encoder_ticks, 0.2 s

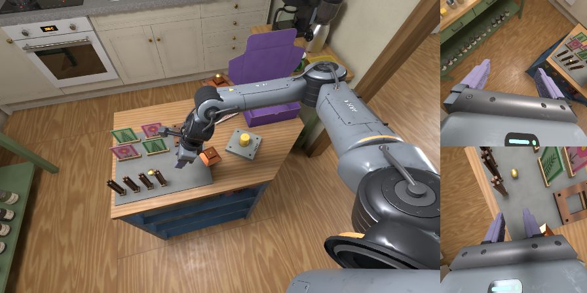R joints 66 59 -79 109 -59 -17 -88, 513 -236 165, 34 26 -90, 62 -78 0, 40. L joints 28 115 -2 134 -61 9 -47, 430 399 488, 64 -4 -77, -8 -100 -2, 94. Torso joints 706. Base. Head -54 59. Camera 200 -55 804, 30 -42 -86, -81 -59 0
2803,2720,1148,3286,1382,1852,1050,40,2364,3352,2022,3568,1353,2147,1518,94,706,0,0,2048,1435,2719

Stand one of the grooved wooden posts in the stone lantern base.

2826,2636,1145,3214,1356,1884,985,40,2365,3352,2022,3568,1353,2147,1518,94,706,0,0,2048,1435,2719
